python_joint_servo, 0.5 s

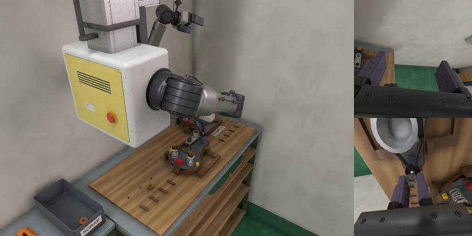R joints 64 4 -98 56 73 -68 -124, 563 5 158, 0 0 -100, -1 100 0, 18. L joints 59 13 -17 109 34 -90 43, 624 128 691, 82 -42 -39, -20 -85 49, 94. Torso joints 634. Base. Camera -518 -653 972, 68 53 -51, 61 -79 -1
right.servo_j([1.112, 0.068, -1.707, 0.970, 1.267, -1.186, -2.160])
right.gripper.move(0.018)
left.servo_j([1.032, 0.221, -0.294, 1.897, 0.590, -1.576, 0.752])
left.gripper.move(0.094)
torso.move(0.634)
base.move(0.000, 0.000, 0.000)

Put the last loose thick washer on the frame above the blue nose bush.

right.servo_j([1.094, 0.052, -1.707, 0.927, 1.263, -1.169, -2.182])
right.gripper.move(0.014)
